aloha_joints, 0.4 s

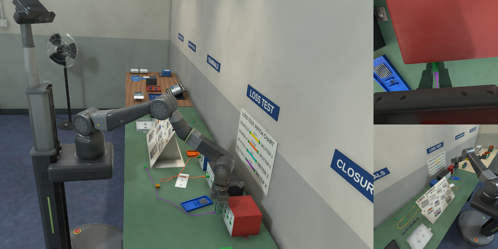R joints 32 76 39 0 66 -30, 631 -431 59, -1 0 -100, -3 -100 0, 10. Torso joints 544. Base. Camera 222 -1448 923, 21 90 -39, 98 -21 6
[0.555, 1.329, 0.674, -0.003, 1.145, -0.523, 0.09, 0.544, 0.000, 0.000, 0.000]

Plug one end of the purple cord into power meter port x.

[0.555, 1.329, 0.674, -0.004, 1.145, -0.523, 0.00, 0.544, 0.000, 0.000, 0.000]
